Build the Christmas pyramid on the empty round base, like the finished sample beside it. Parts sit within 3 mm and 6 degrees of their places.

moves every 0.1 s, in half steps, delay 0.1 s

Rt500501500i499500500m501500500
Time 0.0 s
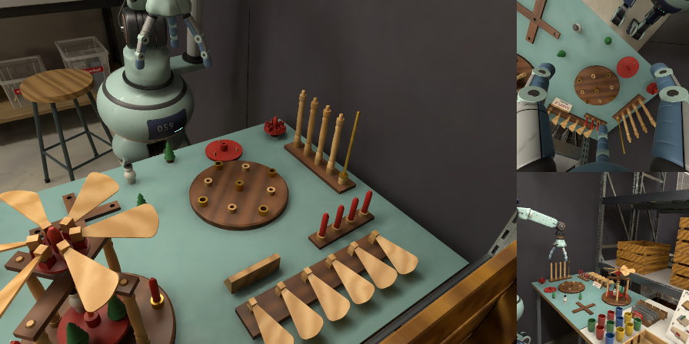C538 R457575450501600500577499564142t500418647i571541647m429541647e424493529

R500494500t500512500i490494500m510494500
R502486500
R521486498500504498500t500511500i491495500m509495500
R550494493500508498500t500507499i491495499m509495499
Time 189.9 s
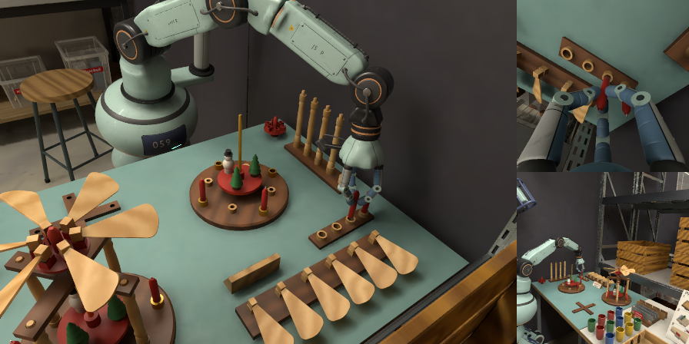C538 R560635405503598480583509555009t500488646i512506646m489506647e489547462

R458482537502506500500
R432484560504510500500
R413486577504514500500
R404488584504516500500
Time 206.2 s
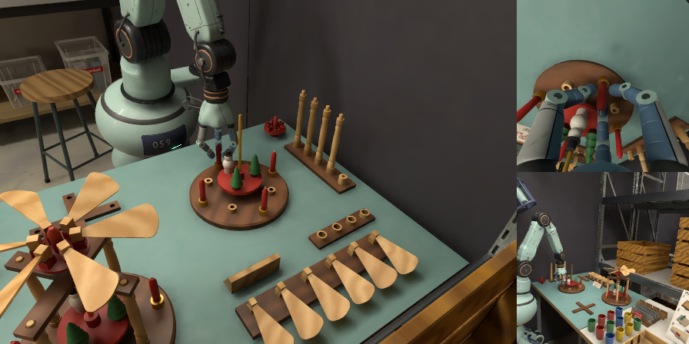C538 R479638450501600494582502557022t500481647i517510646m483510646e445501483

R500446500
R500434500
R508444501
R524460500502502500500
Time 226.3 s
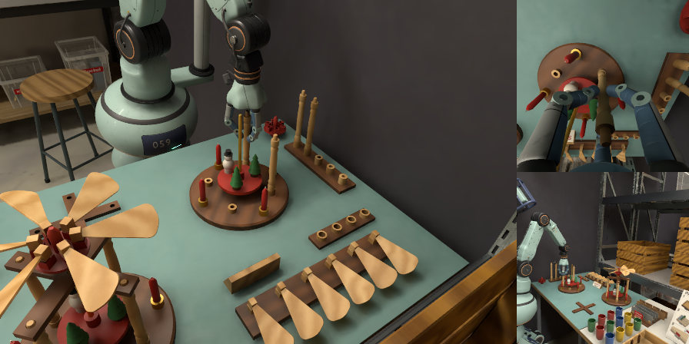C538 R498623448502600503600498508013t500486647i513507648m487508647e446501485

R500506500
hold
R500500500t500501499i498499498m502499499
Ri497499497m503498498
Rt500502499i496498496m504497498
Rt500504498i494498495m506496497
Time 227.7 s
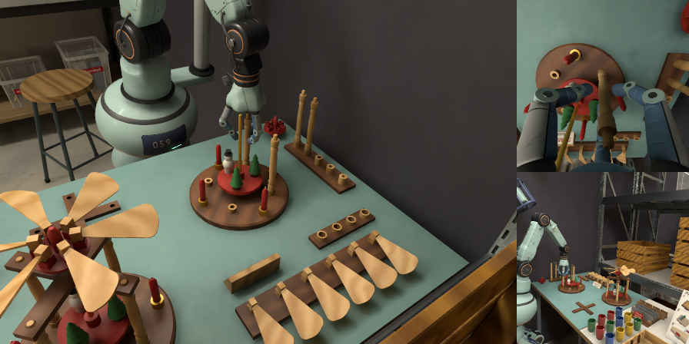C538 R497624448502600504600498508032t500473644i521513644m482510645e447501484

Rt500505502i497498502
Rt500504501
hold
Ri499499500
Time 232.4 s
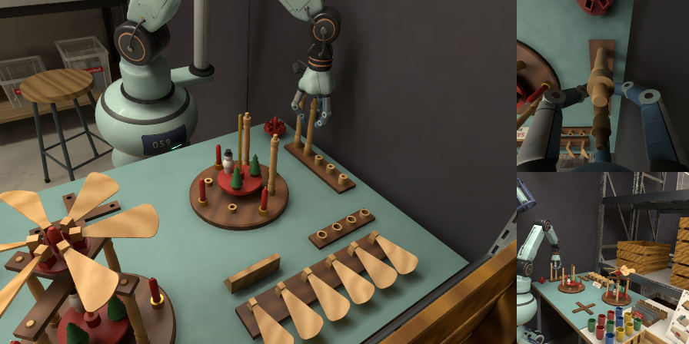C538 R542624472501600501600499504028t500478647i520511647m481511647e472511488

Rm507496500
Rm505497499
Rt500504499i496498499m507496498
Rt500505498i494497498m509495497
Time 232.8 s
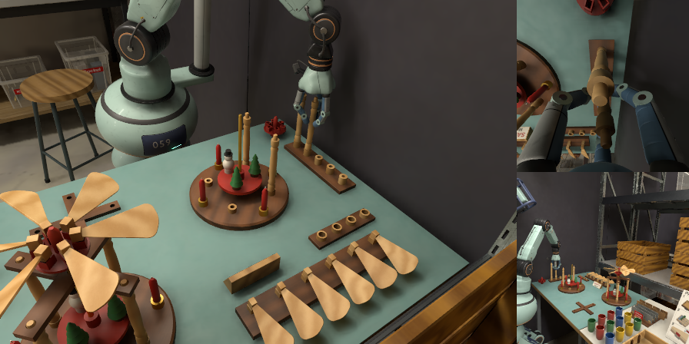C538 R542624472501600501600499504015t500485647i514508647m486508648e471511488

Rt500506497i492496497m510494495
Rt500507497i490495496m511494494
Rt500507496i488495495m512493493
Rt500508496i487495494m512493492
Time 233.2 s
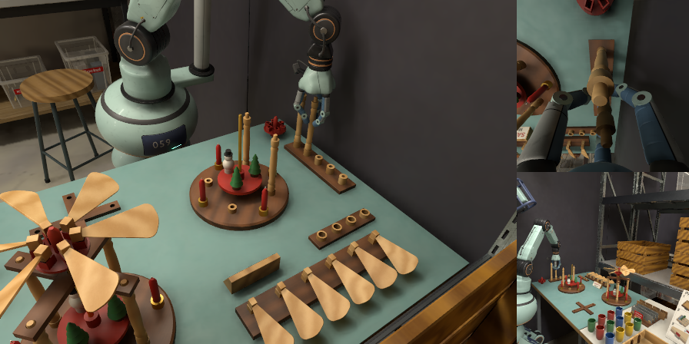C538 R542624472501600501600498504013t500486647i514507648m487507648e471511488

hold
hold
R500486500
R500472500
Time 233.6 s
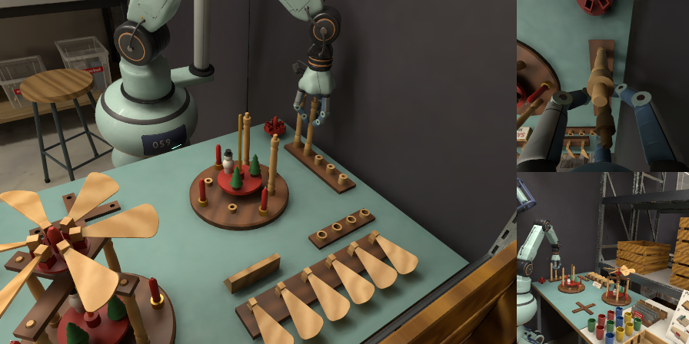C538 R542624472501600501600499504013t500486647i513507647m487507647e471511488

R498458500
R496448500
R484432497
R464424494500502502500
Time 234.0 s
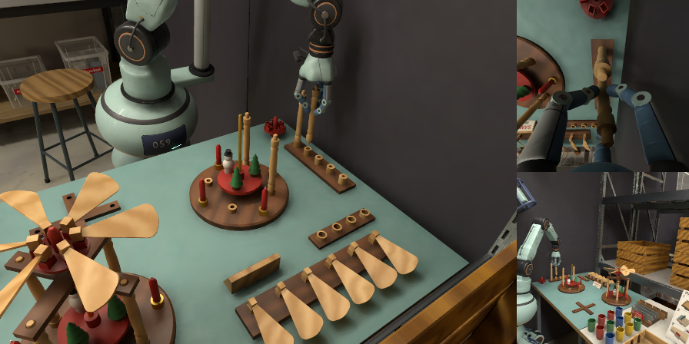C538 R542614472502600501600498504013t500486647i513507647m487507647e468509489

R431432490500506502500
R403452486500508500500
R385474481500508500500
R375490474500510502500
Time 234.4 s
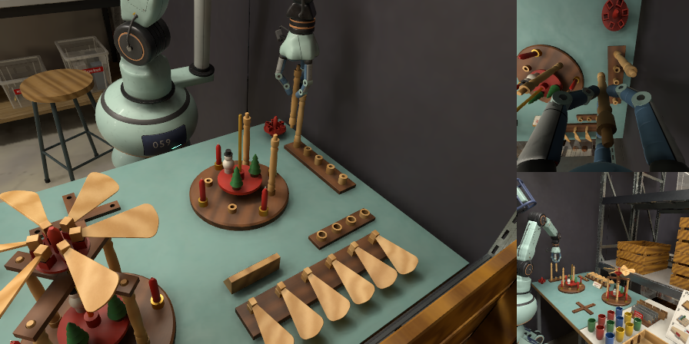C538 R525601469502600500600498500013t500486647i513507647m487507647e452500492

R374500462502510502500
R377502450502510502500
R384502436500510502500
R391504423500510504500
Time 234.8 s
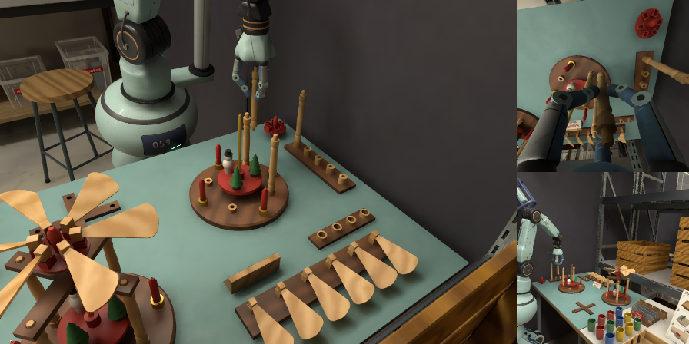C538 R499600460502600501600498493013t500486647i513507647m487507647e433495497

R399506411500510504500
R410508406500510502500
R420520411498508502500
R433534422498508502500
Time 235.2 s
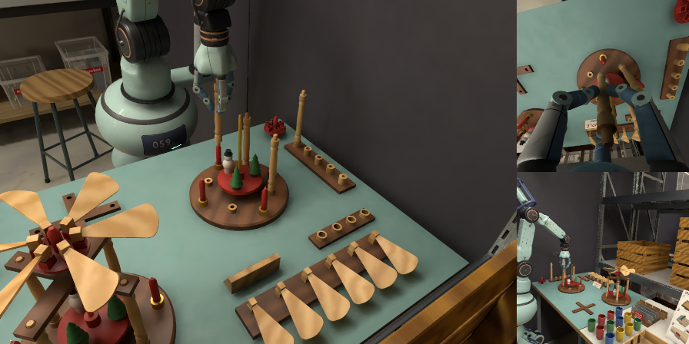C538 R478602441502600502599498485013t500486647i513507647m487507647e429494499

R459548449
R478560473
R493558490
R498550498
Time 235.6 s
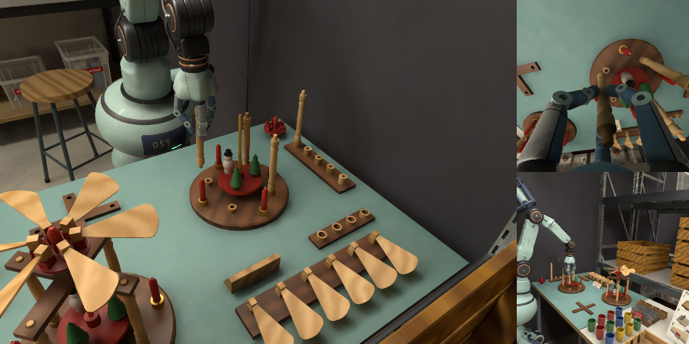C538 R470613432501600501598499483013t500486647i513507647m487507647e434496492

R500536500
R500524500
R500514500
R500506500
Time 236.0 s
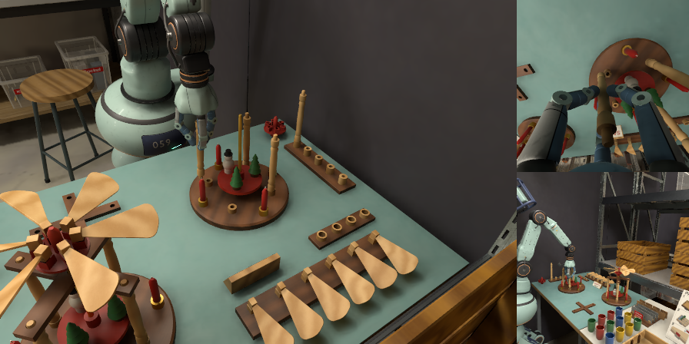C538 R470620432501600501598499483013t500486647i513507647m487507647e436498487

R500502500
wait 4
R502500500
R508500499502500500500
R512500499504500498500
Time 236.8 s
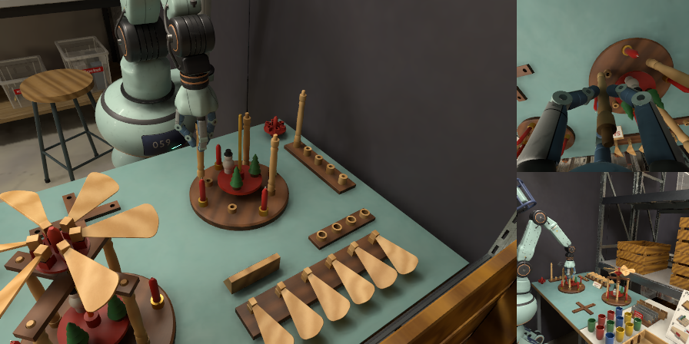C538 R470620432501600500598499483013t500486647i513507647m487507647e437498487

R512502499504500498500
R510502499502500498500
R510500499502500498500
R510500499504500498500
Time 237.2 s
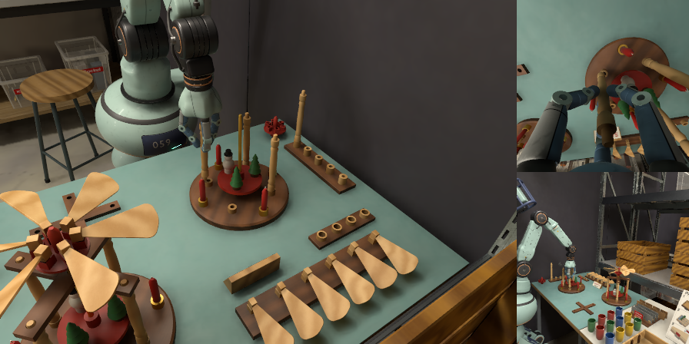C538 R473620432502600503598499483013t500486647i513507647m487507647e438498485

R508504499
R504508498
R500512500
R498512500
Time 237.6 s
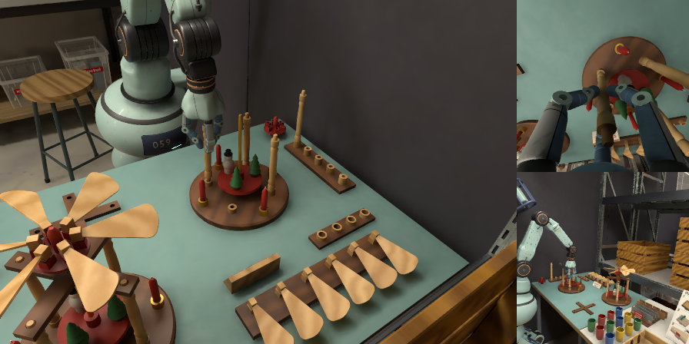C538 R474621431503600505598498483013t500486647i513507647m487507647e439499483

R498512498502500498500
R498510498
R498510498502500498500
R500508498
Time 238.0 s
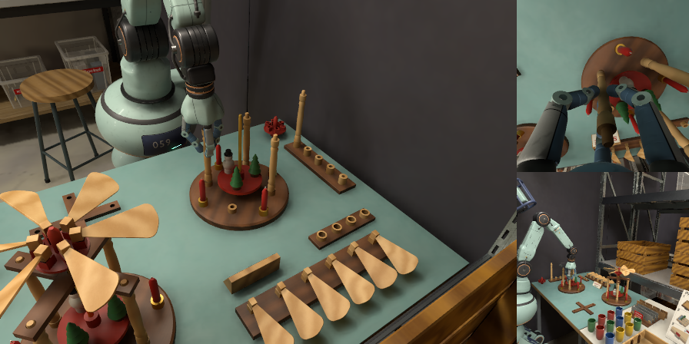C538 R474624431503600506598498483013t500486647i513507647m487507647e440500481

R500506500
hold
R500500500
hold
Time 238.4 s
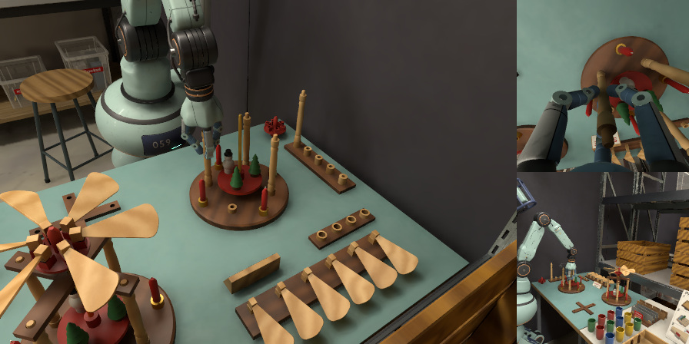C538 R474625431504600506598497483013t500486647i513507647m487507646e440500481

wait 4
Rt500491500i504502500m494503500
Rt500486499i507504500m490506500
Rt500488497i509505500m492505498
Rt500493499i506504500m493505499
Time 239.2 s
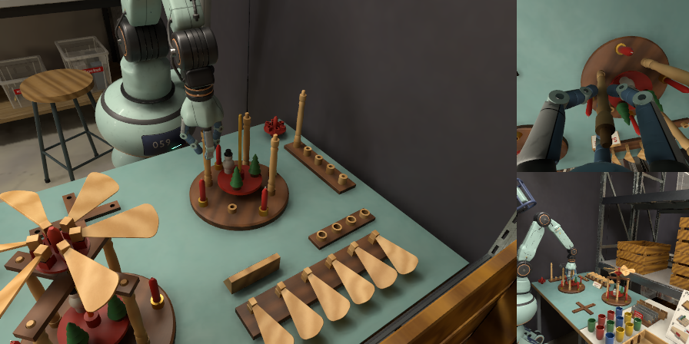C538 R474625431504600506598497483021t500480646i515508647m484509646e440500480

Rt500502501i501501500m500500501
Rt500505502m502499501
Ri498499499m504498501
hold
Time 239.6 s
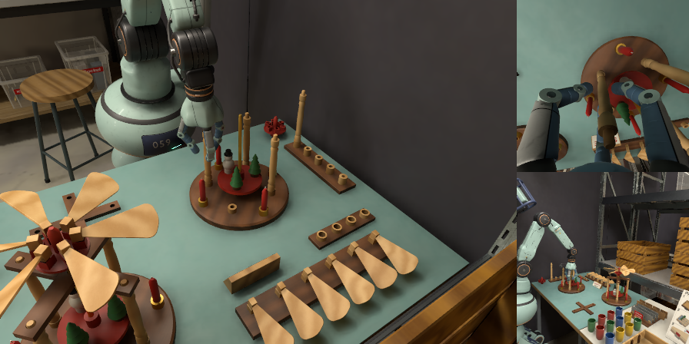C538 R474625431504600506598497483031t500476646i520511647m479512646e440500480

hold
Rt500501500
hold
hold
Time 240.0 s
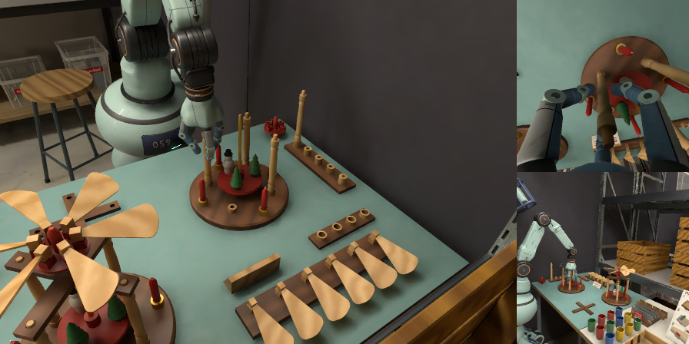C538 R474625431504600506598497483026t500479646i518511646m482510646e440500480

R500482500t500499500i501501500m499501500
R500460500
R500436500
R500420502t500499500
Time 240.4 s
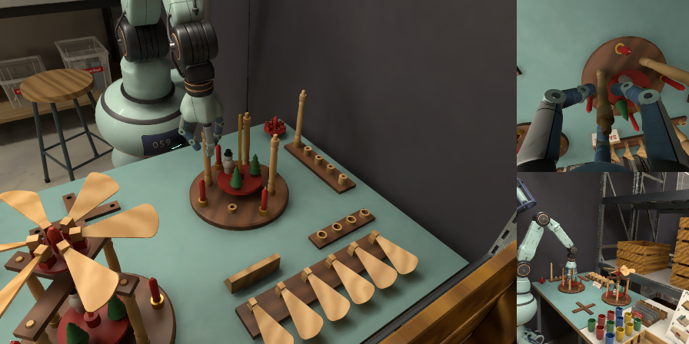C538 R474621431504600506598497483027t500478646i519511646m481511646e439499483

R500416500
R504420504
R521436517500502502500
R544452535
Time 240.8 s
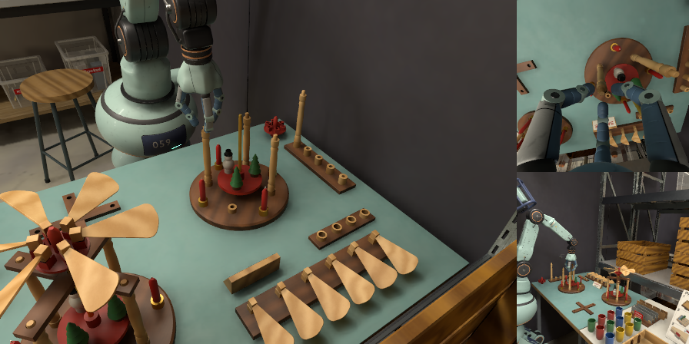C538 R474603431504600506598497483029t500477647i519511646m481511646e433496492

R572470559498502502500
R595482576
R605494587498502500500
R607502587498502500500
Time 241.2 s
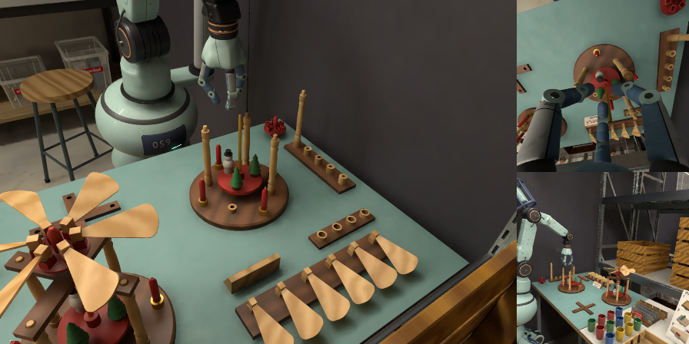C538 R489596443503600505598498481029t500477647i519511646m481511646e432495496

R609506589500502500500
R611506589500502500500
R607508585498502500500
R601508583
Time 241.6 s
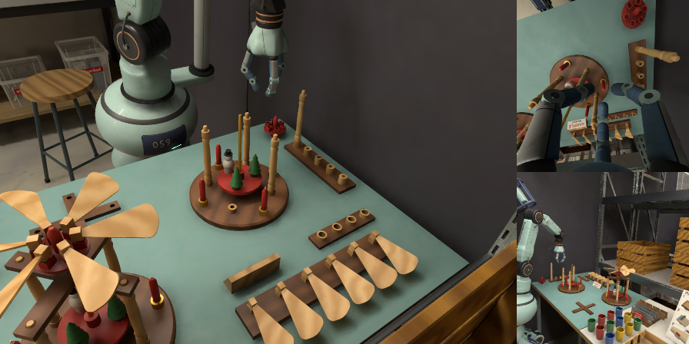C538 R512596462501600503598499480029t500477647i519511646m481511646e439496494

R589508574500502498500
R572510559500502500500
R553510543
R536512528500500498500
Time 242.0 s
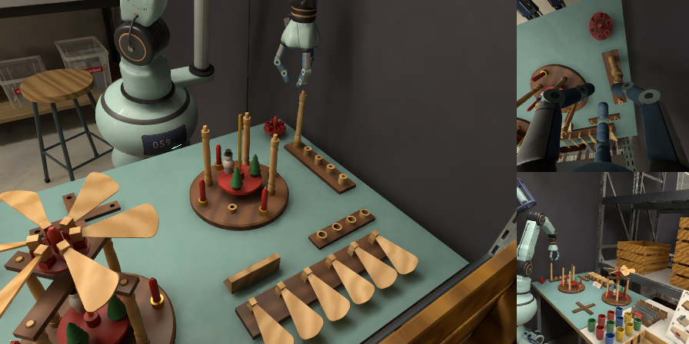C538 R531597478500600501598500479029t500477647i519511646m481511646e452500494

R519514515
R506516504
R500514500
R500508498
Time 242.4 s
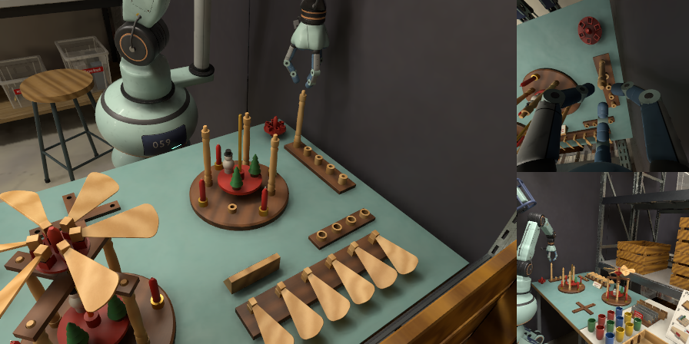C538 R536600482501600501598500479029t500477647i519511646m481511646e457502494

hold
hold
hold
R498508502
R498520502
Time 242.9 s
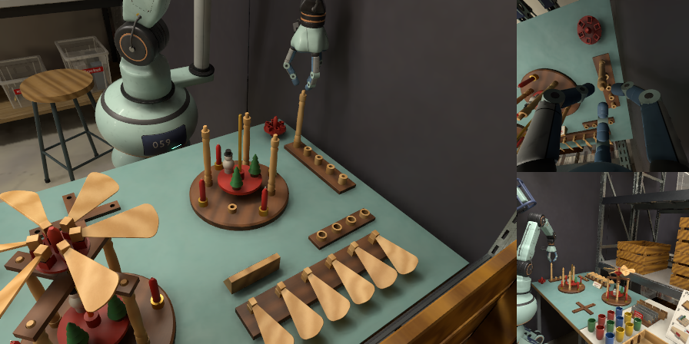C538 R536601482501600501598499479029t500477647i519511646m481511646e457502494

R498536502
R500548502
R500554502
R500558502
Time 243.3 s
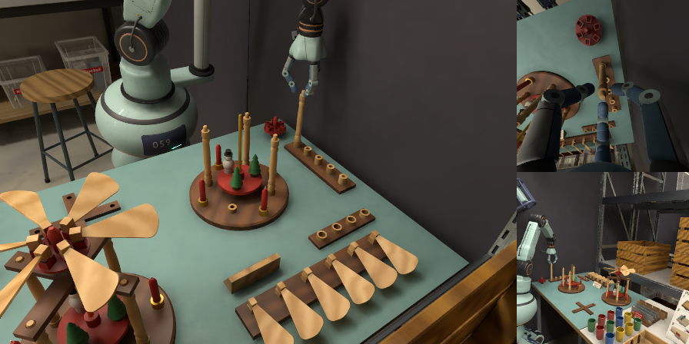C538 R535608482501600501598499478029t500477647i519511646m481511646e459503494

R502556500
R500552500
R500540500
R500526500
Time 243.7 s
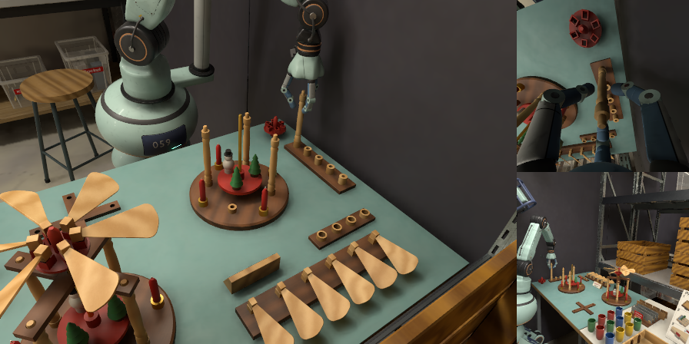C538 R535620483501600501598500478029t500477647i519511646m481511646e465506492

hold
hold
R500500500
hold
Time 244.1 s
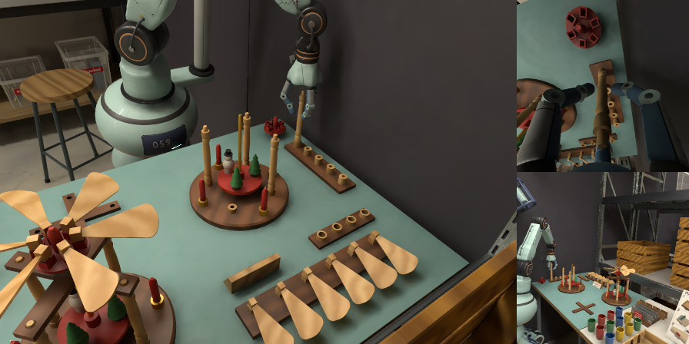C538 R535624483501600501598499478029t500477647i519511646m481511646e467507492

hold
R500500498
R500500496
R500500496
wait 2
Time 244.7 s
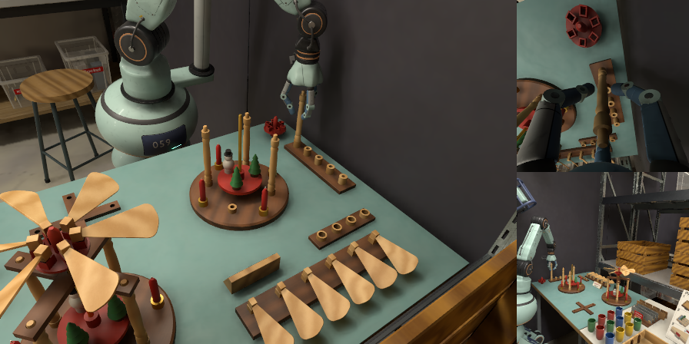C538 R535624482501600501598499478029t500477647i519511646m481511646e467507492

Rt500509500i492495500m507495500
hold
Rm507496500
hold
Rt500503500i496498500m504498500
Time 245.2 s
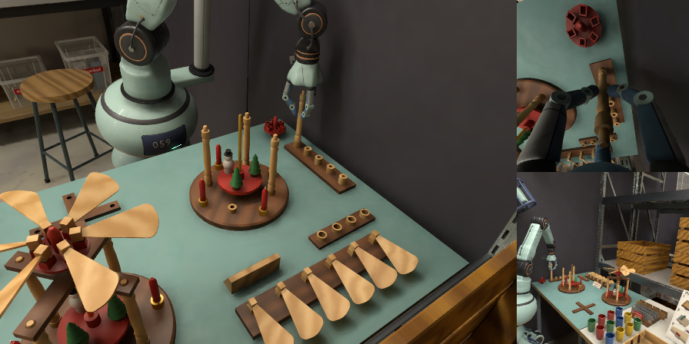C538 R535624482501600501598499478015t500485647i514508647m486508647e467507492

Rt500504499i495497499m506497499
Rt500506498i493496498m508497497
Rt500507497i492495496m509496496
Rt500508496i491495495m510495494
Ri490494494m511495493
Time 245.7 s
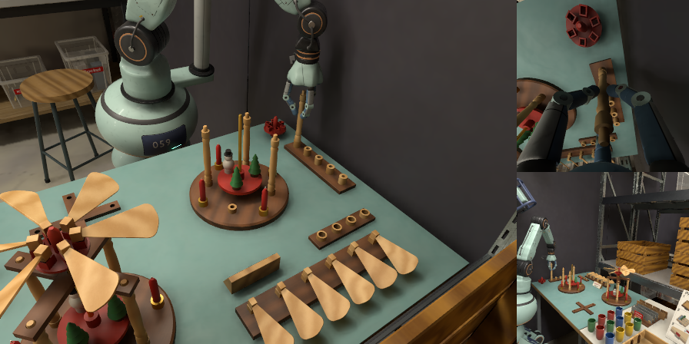C538 R535624482501600501598499478013t500486647i513507648m487508648e467507492

hold
hold
R500486500
R500474498
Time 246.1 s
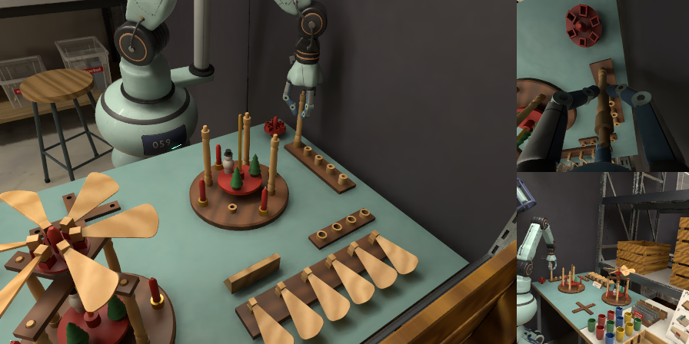C538 R535624482501600501598499478013t500486647i513507647m487508647e467507492

R498466498
R498462496
R489462481
R476464460
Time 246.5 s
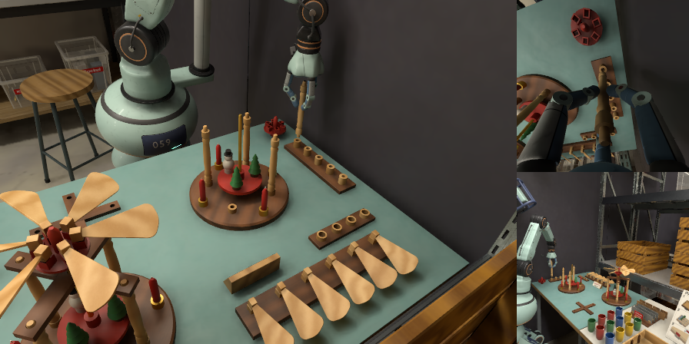C538 R535616481501600501598499479013t500486647i513507647m488508647e463505492

R460460433
R449454413
R442450400500498502500
R440450398
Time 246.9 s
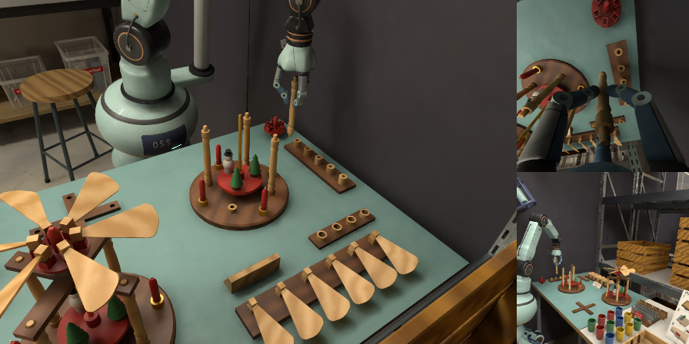C538 R526607466501600501598499479013t500486647i513507647m488508647e454502490

R439450396
R439452396
R439452394498498502500
R439452394
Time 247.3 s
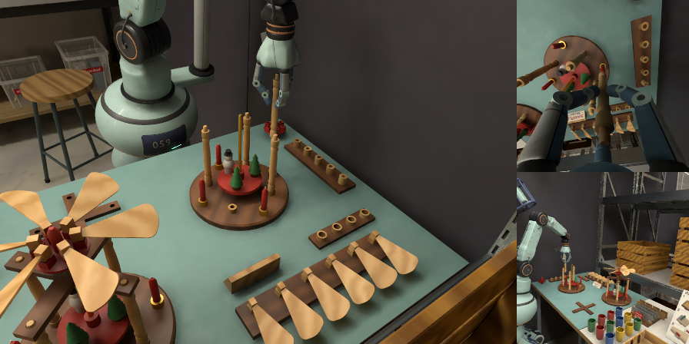C538 R513596443501600502598499480013t500486647i513507647m488508647e446500488

R439454396
R441458396500498500500
R443470396
R444490402
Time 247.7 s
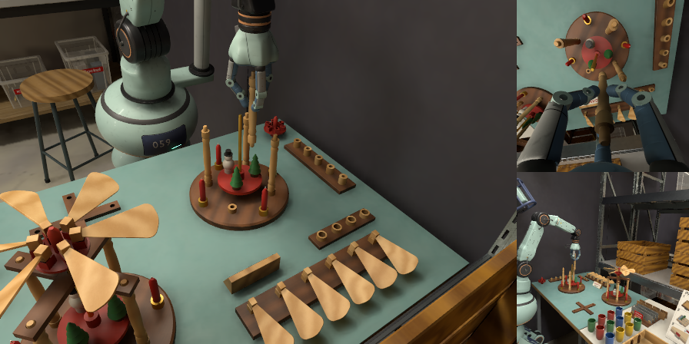C538 R499586420502600502598498481013t500486647i513507647m488508647e443500484

R453518419498500502500
R468546444
R482576467
R491598483
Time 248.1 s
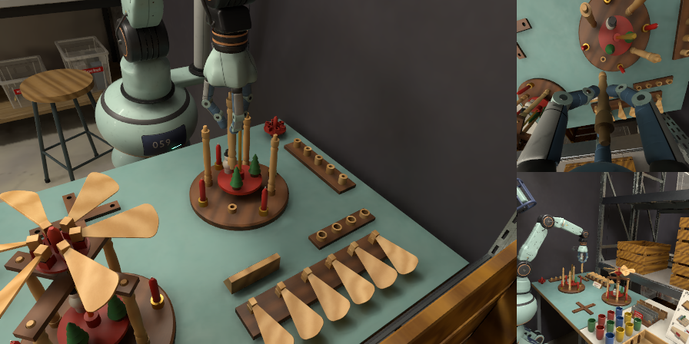C538 R490592404501600502598499481013t500486647i513507647m488508647e445504475

R498598496
R500586500
R500566502
R500550500
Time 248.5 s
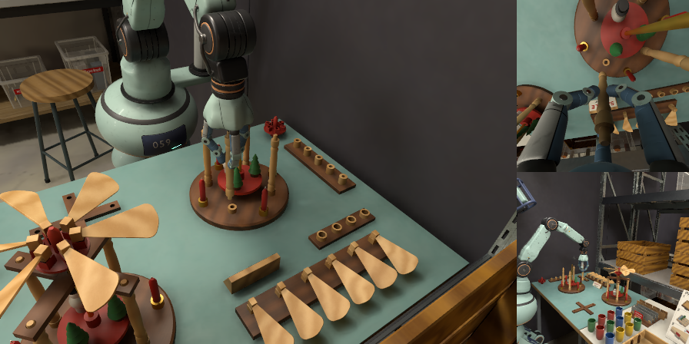C538 R490612403501600501598499481013t500486647i513507647m488508647e448508469

R500532500
R500522500
R500512502500498500500
R500506500
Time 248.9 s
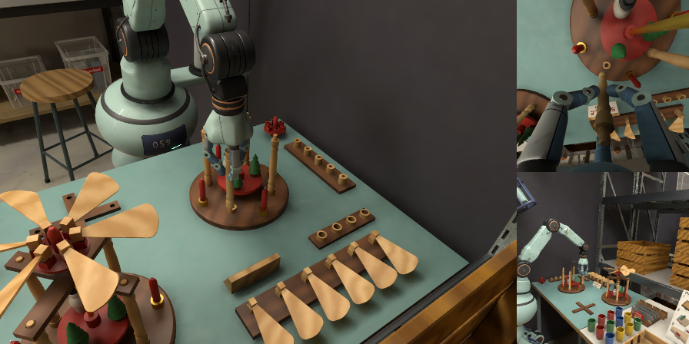C538 R490619403501600501598499481013t500486647i513507647m488508647e450510466

hold
hold
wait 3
R500500504
R501502508
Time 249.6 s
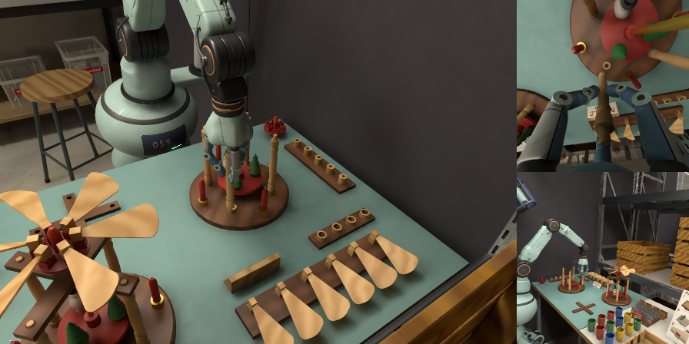C538 R490619403501600501598499482013t500486647i513507647m488508647e450510466

R503502510
R503502510
R501502512502500498500
R501502512
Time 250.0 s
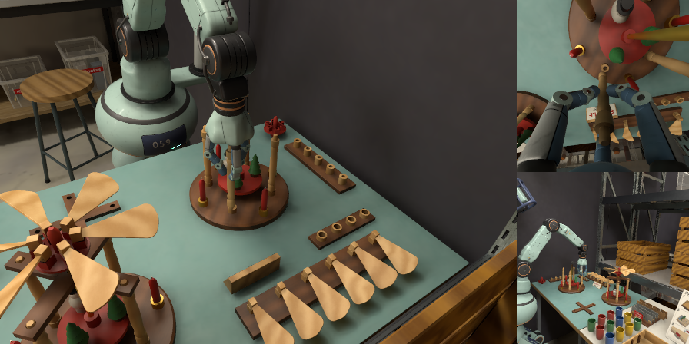C538 R490620405501600501598499482013t500486647i513507647m488508647e450510467

R501500510
R503500510
R501504508
R500508504
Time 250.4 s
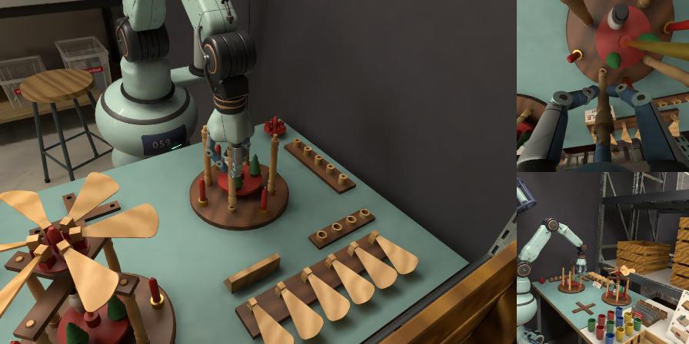C538 R491620408502600502598499482013t500486647i513507647m488508647e449509468

R500512502
R500512500502500500500
R500512498
R500510496504500500500
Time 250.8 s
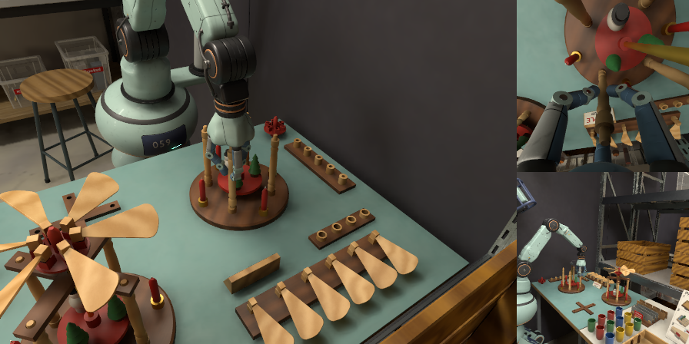C538 R491622408502600503598499482013t500486647i513507647m488508647e450510467

R500510496
R500508498
R500506500
hold
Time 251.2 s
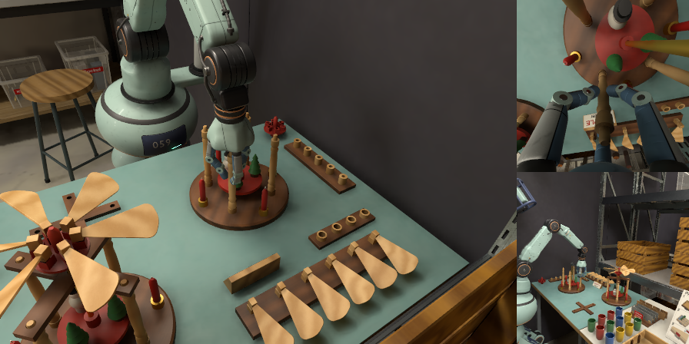C538 R490624408501600504598499482013t500486647i513507647m488508647e451511465

R500502500
hold
hold
R500500500
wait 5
Rt500488500i508504500m492504500
Rt500487498i509505499m491505499
Rt500489496m492505498
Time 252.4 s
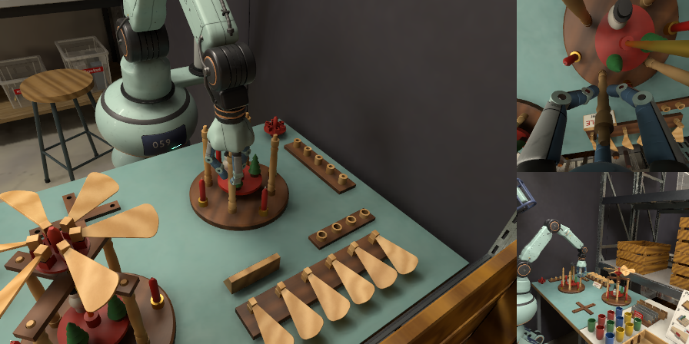C538 R490625408502600504598499482018t500482646i515508647m486509646e451511465

Rt500495499m495503500
Rt500502501i499500500m500500501
Rt500504503m502499502
Rm502498501
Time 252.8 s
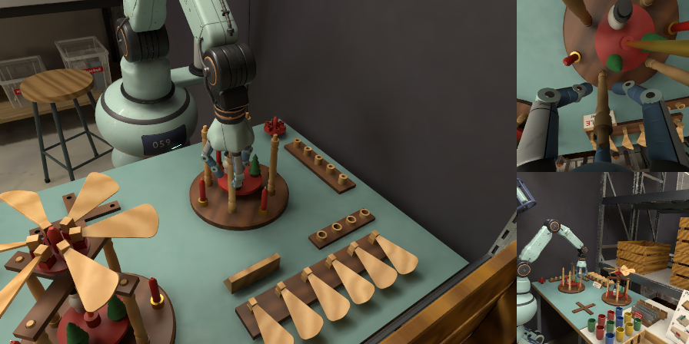C538 R490625408502600504598499482032t500475645i521512646m480512646e451511465

Rt500503501
Ri499500500m501499500
hold
hold
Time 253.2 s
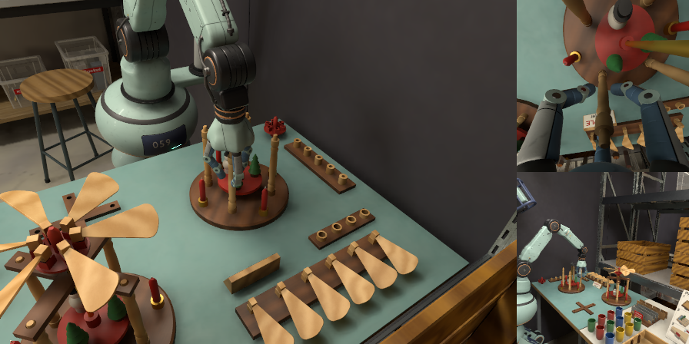C538 R490625408502600504598499482027t500479647i519511646m482511647e451511465

R500482500t500496500i503502500m497502500
R500462500t500484500i513507500m486508500
R500436500t500479500i518510500m482510500
R500420500
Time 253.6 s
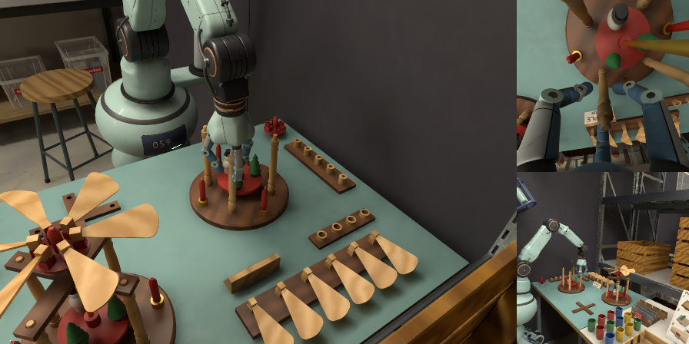C538 R491619408502600504598499482041t500470647i524514646m476514647e450510467

R500420500
R496432500
R484460499
R468492498
